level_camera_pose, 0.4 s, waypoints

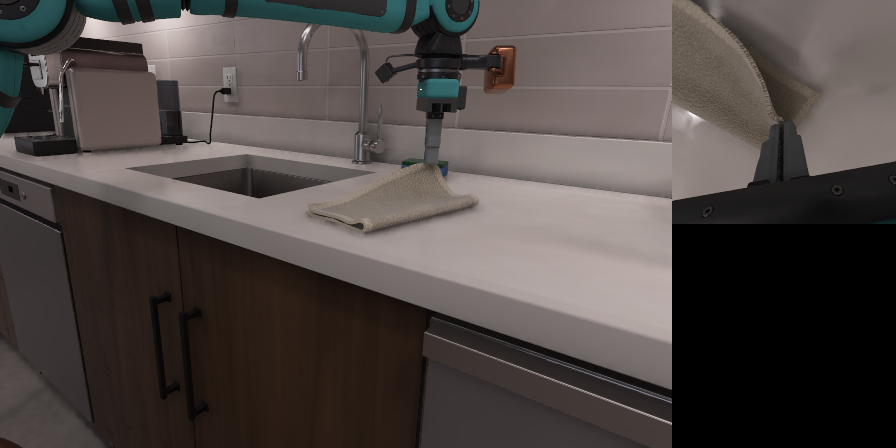R 160 94 724, 0 100 0, 5 0 100, 3. Camera 1041, 1 28 96, 100 -2 0
R540523431500600500505500600003

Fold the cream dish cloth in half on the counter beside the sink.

R539525433500600500506500600000
